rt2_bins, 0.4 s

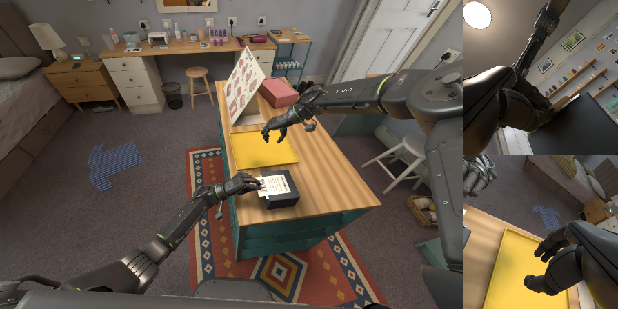R 602 -132 951, 0 0 -100, 18 98 0, 28, tips 13 19 105, 17 60 105, 3 60 105, -10 60 102, -23 62 92. L 439 -75 879, 19 -95 -24, -5 23 -97, 0, tips 13 -34 104, 20 -41 105, 5 -41 105, -8 -34 53, -18 -33 47. Base. Camera 132 3 1404, 65 3 -76, 5 -100 0

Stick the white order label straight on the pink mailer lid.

0 128 128 128 128 128 128 164 128 128 128 128 128 128 128 128 128 128 128 128 128 128 128 125 144 178 128 128 128 254 127 129 128 128 128 128 128 128 128 128 128 126 128 128 126 128 128 128
